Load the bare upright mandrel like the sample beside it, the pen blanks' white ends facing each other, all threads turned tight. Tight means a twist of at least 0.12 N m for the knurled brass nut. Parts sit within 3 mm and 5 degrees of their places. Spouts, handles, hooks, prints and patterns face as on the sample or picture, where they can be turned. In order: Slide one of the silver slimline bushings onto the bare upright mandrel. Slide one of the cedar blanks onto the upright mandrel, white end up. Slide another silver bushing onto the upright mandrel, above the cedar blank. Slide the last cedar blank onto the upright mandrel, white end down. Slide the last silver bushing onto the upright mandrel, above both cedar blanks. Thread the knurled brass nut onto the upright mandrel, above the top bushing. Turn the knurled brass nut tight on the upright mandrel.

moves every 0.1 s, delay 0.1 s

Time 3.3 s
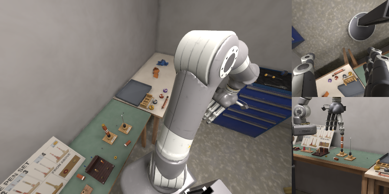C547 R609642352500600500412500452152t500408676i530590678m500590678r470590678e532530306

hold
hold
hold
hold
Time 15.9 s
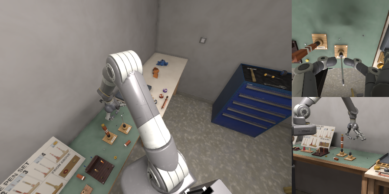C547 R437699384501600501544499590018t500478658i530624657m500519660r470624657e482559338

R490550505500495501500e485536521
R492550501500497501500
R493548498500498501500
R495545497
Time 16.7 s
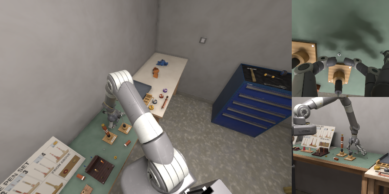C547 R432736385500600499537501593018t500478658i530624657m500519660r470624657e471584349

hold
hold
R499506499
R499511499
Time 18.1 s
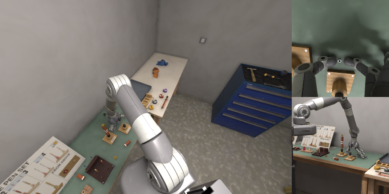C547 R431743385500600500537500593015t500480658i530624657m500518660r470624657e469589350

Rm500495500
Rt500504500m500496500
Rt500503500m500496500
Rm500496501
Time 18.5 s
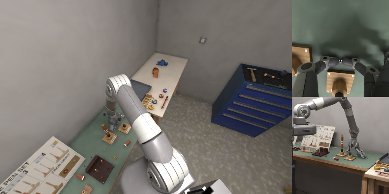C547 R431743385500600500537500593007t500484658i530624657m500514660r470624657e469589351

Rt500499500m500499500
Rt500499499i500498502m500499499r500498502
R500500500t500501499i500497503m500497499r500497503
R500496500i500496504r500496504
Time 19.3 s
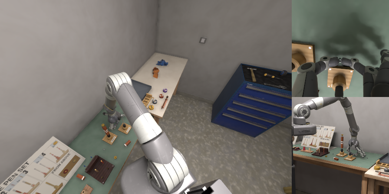C547 R432735385500600500537500593005t500484657i530617663m500512660r470617663e471583349

R505454497500495498500i500496503r500496503
R507449495500493498500e515462485
R509450494500491497500e517463485
R510451494500489497500
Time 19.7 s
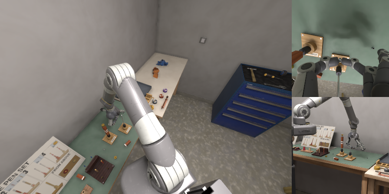C547 R435714383503600501527498596005t500484657i530613666m500512660r470613666e477566342

R511451493499488497500
R514452492498488499500
R516454492498487501500
R519459494499485501500
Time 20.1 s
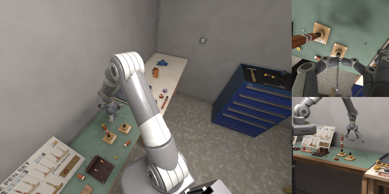C547 R440693380503600501508499600005t500484657i530613666m500512660r470613666e488551334

R521465495499484502500
R521474495498487502500
R521483497498490501500
R517493498499494500500
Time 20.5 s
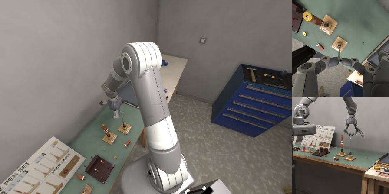C547 R449681378500600500487500599005t500484657i530613666m500512660r470613666e499542328

R511500498
R506502499
hold
hold
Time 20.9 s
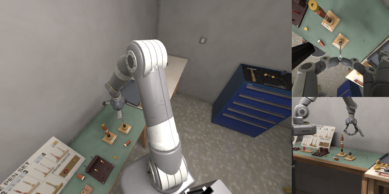C547 R453681377500600500486500599005t500484657i530613666m500512660r470613666e501542327

hold
R499506501
R499511501
R500510501
R500506500
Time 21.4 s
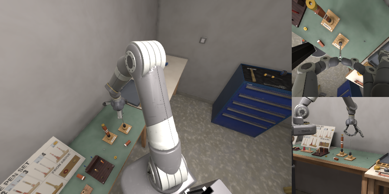C547 R453684377500600500486500599005t500484657i530613666m500512660r470613666e500543329

R500504499
R500504500
R500505501
R500506500
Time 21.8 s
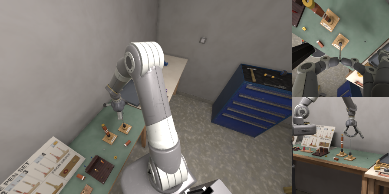C547 R453686377500600500486500599005t500484657i530613666m500512660r470613666e499544330

R500507500501500498500
R500510501501500494500
R499516501501500488500
R499521500502500484500
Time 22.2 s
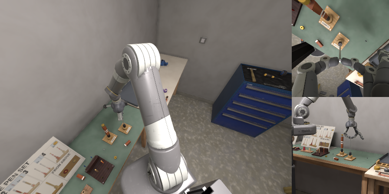C547 R453690378507600500486501599005t500484657i530613666m500512660r470613666e491548332

R499527500504499482500
R499533500504499481500e452534506
R499537500504500481500
R499539501503500483500
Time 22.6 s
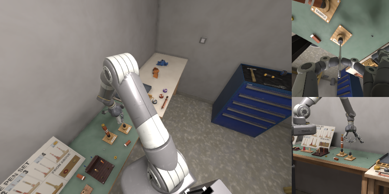C547 R453703378533594504486501599004t500484657i530613666m500511659r470613666e472562334

R499541500502500488500
R500542500502499493500
R502532501
R501519500
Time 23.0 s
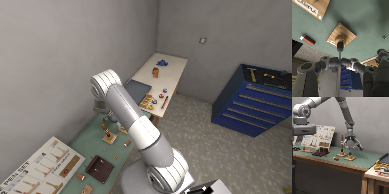C547 R453721378548587507486500599004t500484657i530613666m500511659r470613666e459578337

R500507500t500502500
hold
hold
hold
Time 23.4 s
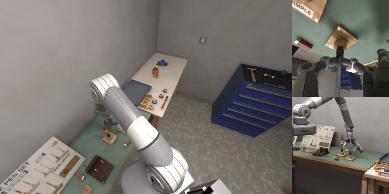C547 R453723378548587507485500599003t500484658i530613666m500511659r470613666e459579337

R499500500t500501500
R497499500t500500499m500499500
R495498500t500498500m500502500
R493496500t500497500m500503500
R493490500500500503500t500495500m500505500
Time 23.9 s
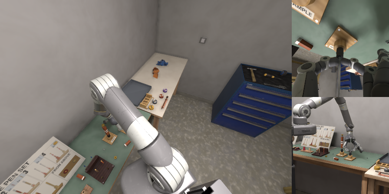C547 R452723378548588507485500599005t500483658i530613666m500511659r470613666e458579336

R494484500500500506500t500491500i500504497m500510500r500504497
R494478500499499511500t500491500i500507494m500512500r500507494
R492476500499498515500i500509493m500510501r500509493
R491476499499497516500t500496500i500508494r500508494
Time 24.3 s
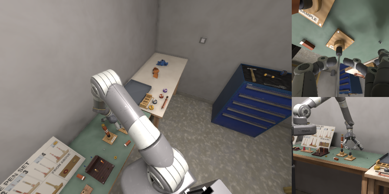C547 R448715378536593508484498599023t500475658i530617663m500522659r470617663e467568336

R491477495498495516500
R490477491497492515500i500502498r500502498
R491479488496489514500i500501499r500501499e538477502
R495484484496487512500
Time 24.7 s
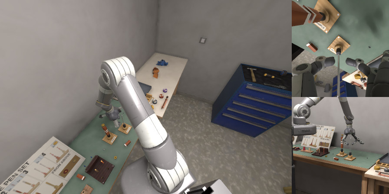C547 R443705375513599507474496597029t500473658i530623658m500525660r470623658e482555335

R498488481496486510500
R503494476496485507500
R508500472498484505500
R515509468500484505500
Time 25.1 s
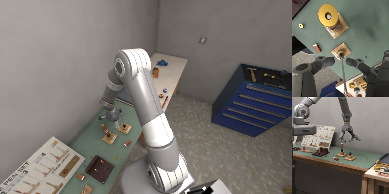C547 R443701365499600504454496589030t500472658i530625657m500525660r470625657e492549334

R520516467501485504500
R524524469502488503500
R524528472503490502500
R520527477503492501500
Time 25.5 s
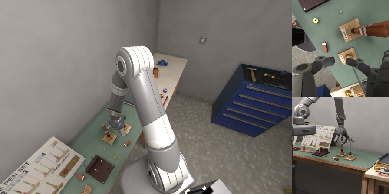C547 R451709352492600506437490577030t500472658i530625657m500525660r470625657e486549330

R515524483502495501500
R514523487502497501500
R514527490503497501500
R512533491503497500500e452533491
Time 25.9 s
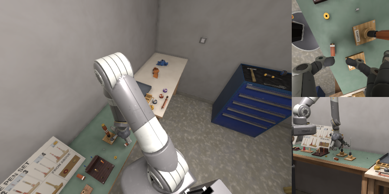C547 R459720344489599508431487571030t500472658i530625657m500525660r470625657e466556323

R510534493502498500500e461537498
R506529497
R503519499
R501508499
